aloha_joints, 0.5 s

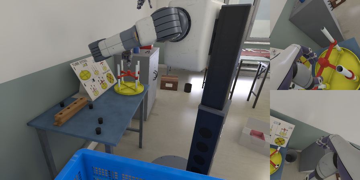R joints 120 55 -77 91 -94 98 -144, 544 -308 1373, 0 0 -100, 100 0 0, 96, tips 15 -12 123, 21 106 124, 4 106 125, -13 107 122, -28 104 102. L joints 69 10 -82 87 50 -61 30, 548 -128 960, 2 1 -100, -66 75 0, 41, tips 15 -19 125, 24 -75 125, 6 -75 125, -10 -40 64, -21 -39 58. Torso joints 760. Base. Camera -217 753 1273, 57 -71 -41, -78 -63 1
[1.207, 0.170, -1.423, 1.521, 0.878, -1.065, 0.529, 0.42, 0.015, -0.019, 0.125, 0.024, -0.075, 0.125, 0.006, -0.075, 0.125, -0.010, -0.040, 0.064, -0.021, -0.039, 0.058, 2.101, 0.955, -1.339, 1.592, -1.634, 1.710, -2.517, 1.00, 0.015, -0.012, 0.123, 0.021, 0.106, 0.124, 0.004, 0.106, 0.125, -0.013, 0.107, 0.122, -0.028, 0.104, 0.102, 0.760, 0.000, 0.000, 0.000]

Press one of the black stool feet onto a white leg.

[1.114, 0.480, -1.413, 1.832, 0.768, -1.106, 0.695, 0.42, 0.015, -0.019, 0.125, 0.024, -0.074, 0.125, 0.007, -0.075, 0.126, -0.010, -0.040, 0.066, -0.021, -0.039, 0.059, 2.101, 0.956, -1.339, 1.594, -1.635, 1.709, -2.515, 1.00, 0.015, -0.012, 0.123, 0.021, 0.106, 0.124, 0.004, 0.106, 0.125, -0.013, 0.107, 0.122, -0.028, 0.104, 0.102, 0.761, 0.000, 0.000, 0.000]
